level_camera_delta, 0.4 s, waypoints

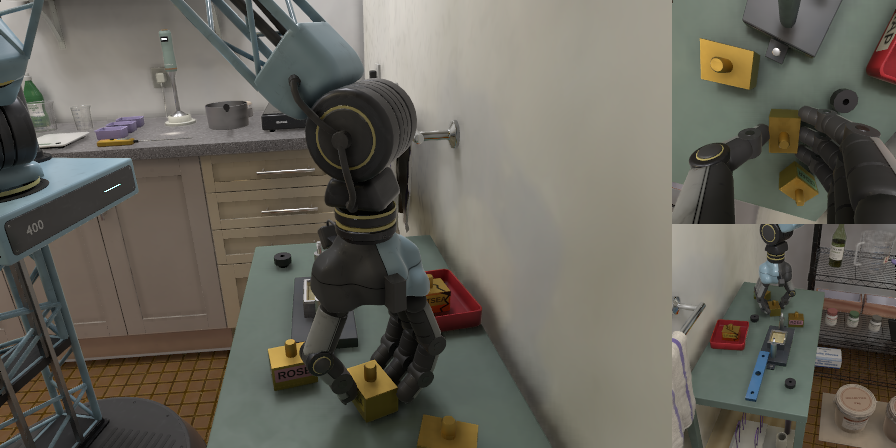R 20 364 431, 0 100 0, 92 0 40, 34, tips 0 -29 176, 30 27 178, 0 28 178, -30 27 178. Camera 403, -2 38 92, 100 5 0

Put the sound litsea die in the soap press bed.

R500482500500500500485t500529488i500484495m500482494r500484495
